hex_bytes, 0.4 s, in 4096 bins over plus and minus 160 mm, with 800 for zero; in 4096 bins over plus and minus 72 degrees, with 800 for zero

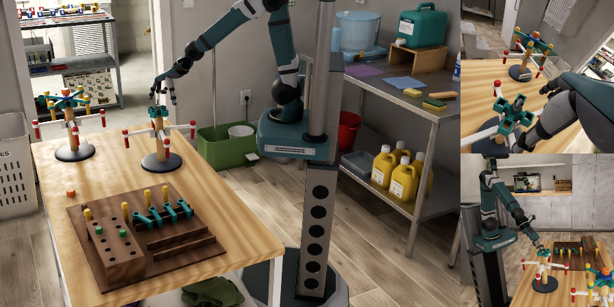R -268 706 1837, -14 96 -24, -86 0 51, 71, tips 15 -12 123, 15 105 124, 6 43 74. Base. Camera 978, 0 46 89, 100 0 0

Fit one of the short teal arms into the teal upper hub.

88B7CA6EC8107C37AE6D97FF88380D7FF7197E7800800800800800800
